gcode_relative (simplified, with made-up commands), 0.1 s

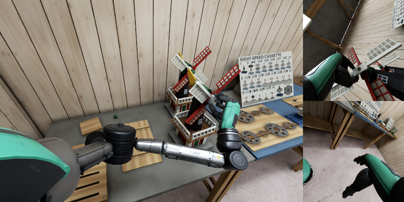R 115 -449 791, 1 1 -100, 100 0 1, 96, tips 15 -12 123, 21 106 124, 4 106 125, -13 107 122, -28 104 102. L 568 39 1176, 65 76 2, -52 46 -72, 9, tips 15 -30 124, 15 -63 126, 6 -45 62, -10 -43 56, -22 -42 51. Base. Head 29 34. Camera 84 42 1466, 72 40 -57, 48 -88 -1

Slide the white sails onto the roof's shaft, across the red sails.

T2 G91 G1 X0.4 Y1.2 Z-0.2 A0.0 B0.0 C0.0 S0.0
